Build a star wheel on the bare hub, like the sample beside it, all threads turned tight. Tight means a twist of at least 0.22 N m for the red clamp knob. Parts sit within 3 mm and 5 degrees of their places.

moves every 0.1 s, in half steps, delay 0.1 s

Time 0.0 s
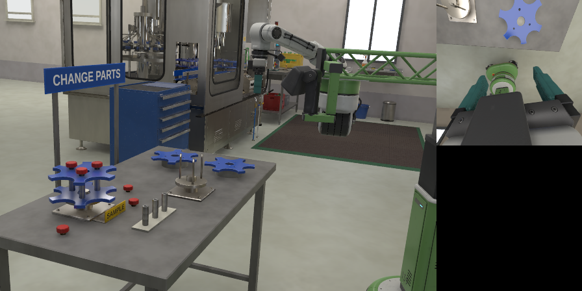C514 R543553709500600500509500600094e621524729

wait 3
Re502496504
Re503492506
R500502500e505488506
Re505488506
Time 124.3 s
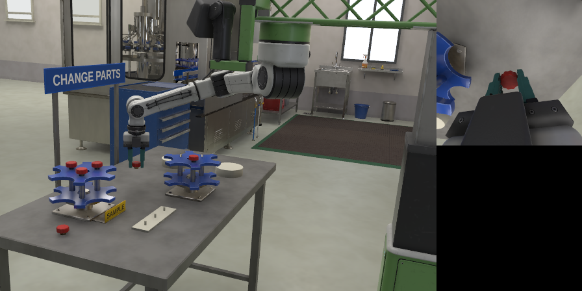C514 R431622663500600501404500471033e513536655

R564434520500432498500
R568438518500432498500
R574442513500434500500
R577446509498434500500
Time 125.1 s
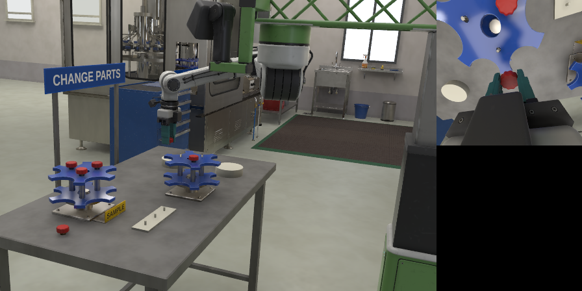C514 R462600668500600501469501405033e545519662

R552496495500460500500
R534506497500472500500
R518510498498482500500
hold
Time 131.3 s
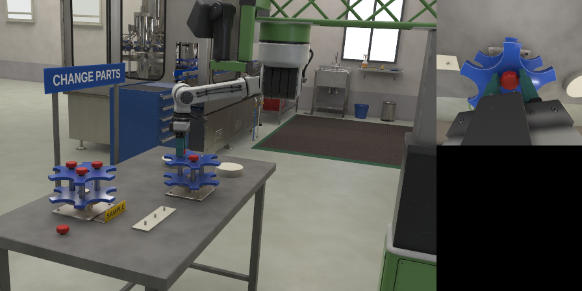C514 R470613667500600500487500599041e555537662

R500498500500384500500
R500500500500384500500
R500500498500384500500e494480503
R500500500500384500500
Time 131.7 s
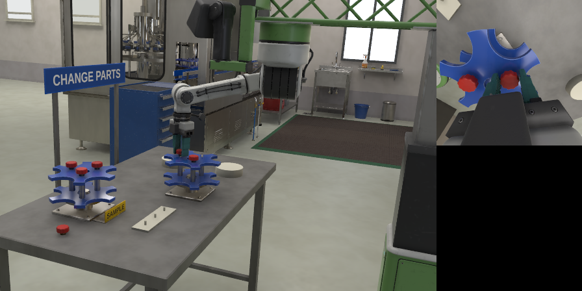C514 R470613667500600500418500557041e553533662

R500498500500384500500
R500498500500384500500e498482500
R502498500500384500500
R500500502500384500500
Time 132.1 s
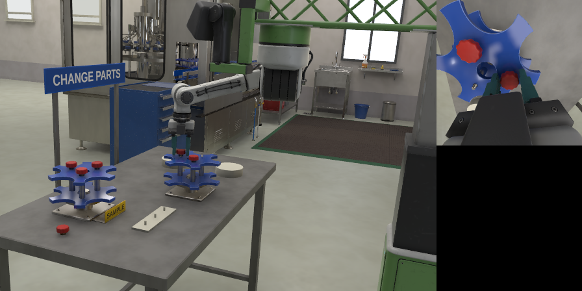C514 R470612667501600500403501476041e553529663

R500502500500386500500e500490500
R500498500500392500500
R502498500500430500500
hold
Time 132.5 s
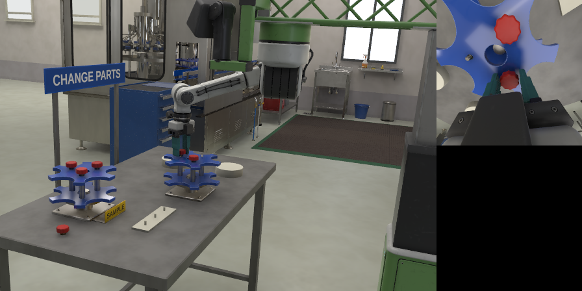C514 R470612667500600501442501419041e552528663

hold
hold
R500498500500500500460
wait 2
R500500500
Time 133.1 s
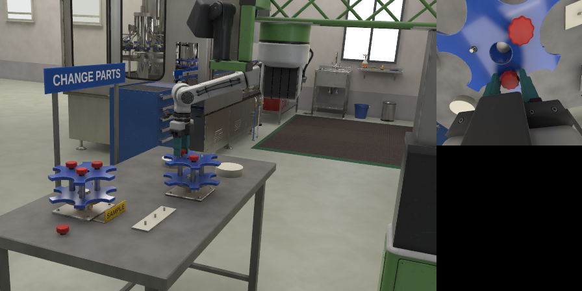C514 R470612667500600500452501412040e552528663

hold
R500500500
R500500500500526500500e498494500
R500500500500570500500
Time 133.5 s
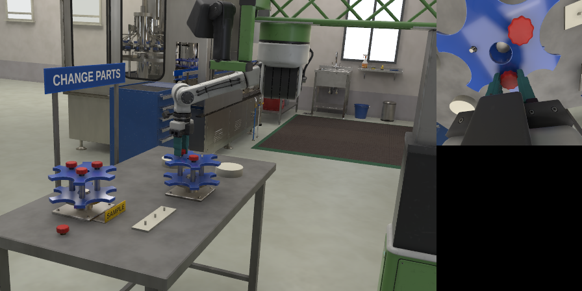C514 R470612667500600500450501413033e552527663

R500500500500602500500
R500500500500614500500e504516500
R500500500500616500500
R500500500500616500500e502510500
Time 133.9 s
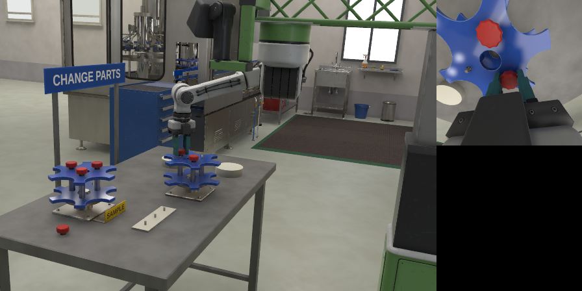C514 R470612667500600500405500468033e553530663

R500500500500616500500
R500500500500616500500
R502500500500616500500
R502500500500616500500e506516497
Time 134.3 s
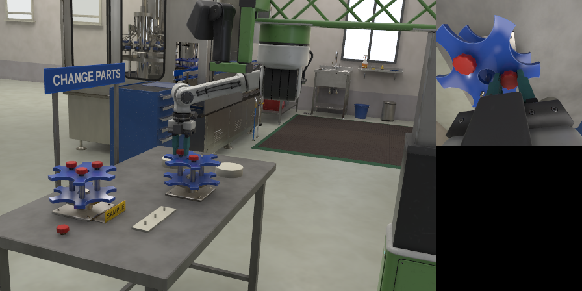C514 R470612667500600500413500549033e554534662

R502500500500616500500
R502500500500616500500e502516498
R502500500500616500500
R502500500500616500500e504518498
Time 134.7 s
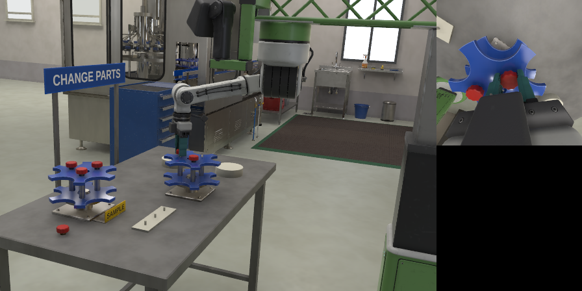C514 R470612667500600500478500598033e555537662

R502500500500616500500
R502500500500616500500e504518498
R502500500500616500500
R502500498500614500500e502518498
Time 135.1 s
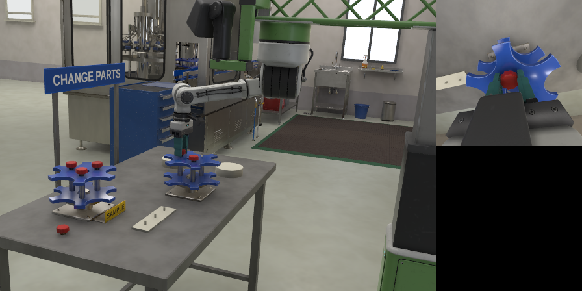C514 R470612667500600500558500582033e556541661

R502500498500614500500
R502500498500616500500
R502500498500616500500e501526494
R500500498500616500500
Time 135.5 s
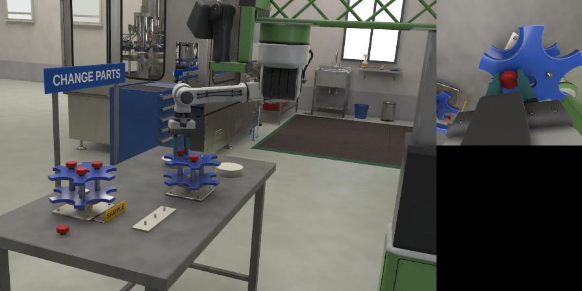C514 R470612667499600500599501512033e556546660

R500500498498616500500e499524494
R500500498498616500500
R500500498500590500500
R500500498500546500500
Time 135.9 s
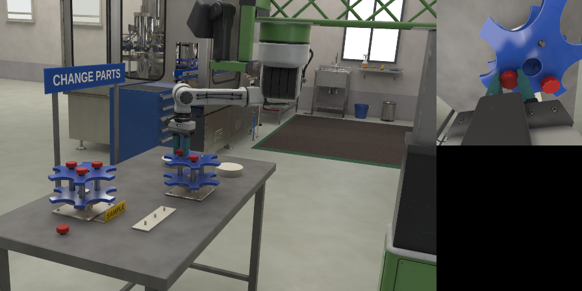C514 R470612667500600500577501436033e556552659

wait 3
R500500498500500500510
R500500498500500500508
hold
hold
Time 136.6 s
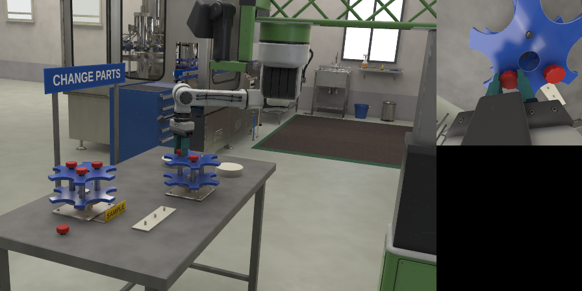C514 R470612667500600501568501427033e556553659

hold
R500500500
R500500502500476500500
R500500500500430500500e501476506
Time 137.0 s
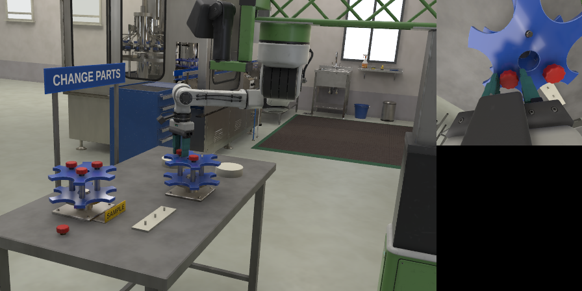C514 R470613667500600501570501428042e556552659

R500498500500398500500
R500498500500386500500
R500500500498384500500e499470508
R502500500500384500500
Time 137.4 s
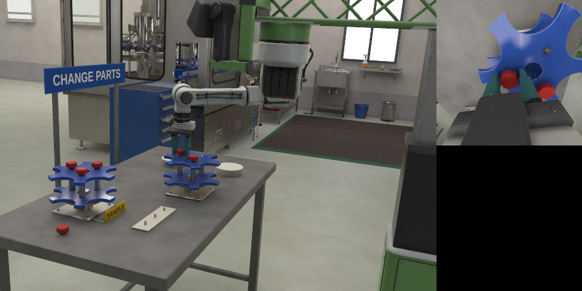C514 R470613667500600500600500492041e556546660

R502498500500384500500
R500498498500384500500e496474504
R500498500500384500500
R500500500500384500500
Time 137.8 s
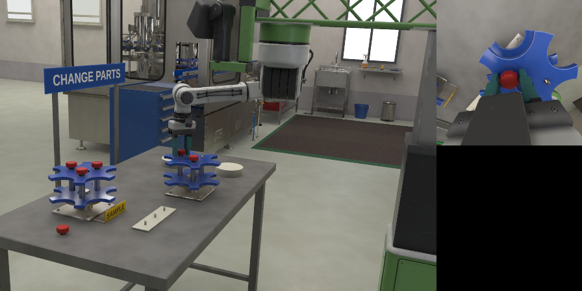C514 R470612667500600500572500569041e555541661

R500500500500384500500e494476505
R500498500500386500500
R502498500500386500500
R500500500500384500500e494478503
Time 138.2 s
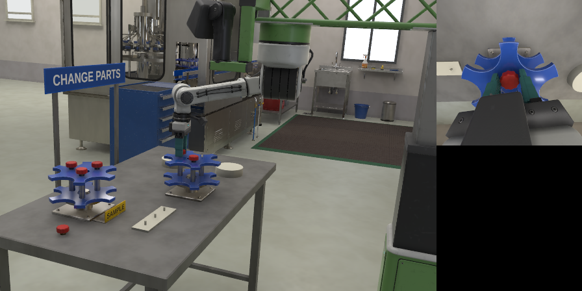C514 R470613667500600500498500600041e555537662

R500500500500384500500
R500498500500384500500
R500500500500384500500e496486500
R500500500500384500500
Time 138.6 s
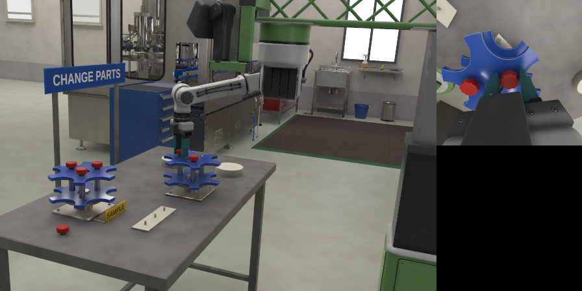C514 R470613667500600500424500565041e554533662

R500500500500384500500e496480502
R500500498500384500500
R500496500500384500500e498482500
R500496500500384500500
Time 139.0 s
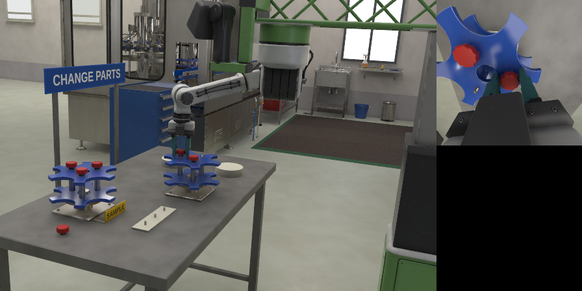C514 R470613667501600500401501487041e553530663

R500502500500386500500
R502504500500386500500e496490502
R502496500500410500500
R500498498500452500500
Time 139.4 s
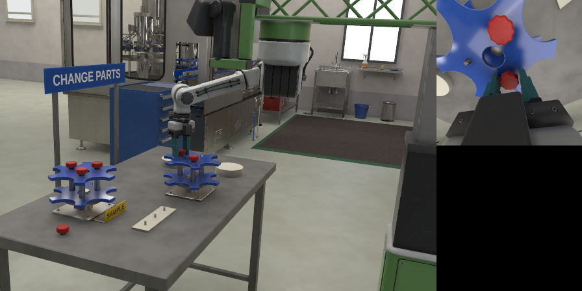C514 R470613667501600501442501419041e552527663

hold
hold
hold
R500498500500502500460
hold
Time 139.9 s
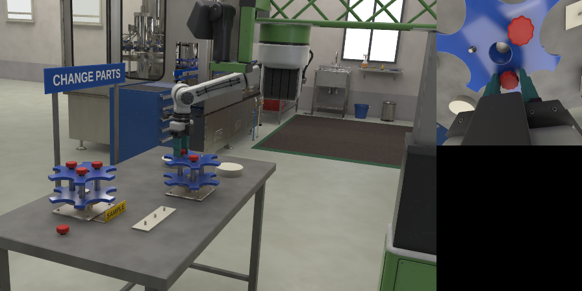C514 R470613667500600501452501412041e552527663

hold
hold
hold
R500500500
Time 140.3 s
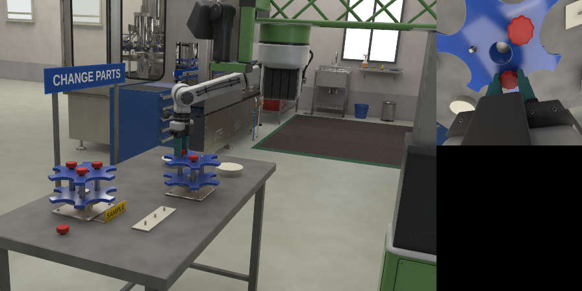C514 R470613667500600501452501412033e552527663

R500500500500506500500
R500500500500546500500
R500500500500588502500e506510499
R500500500500612502500
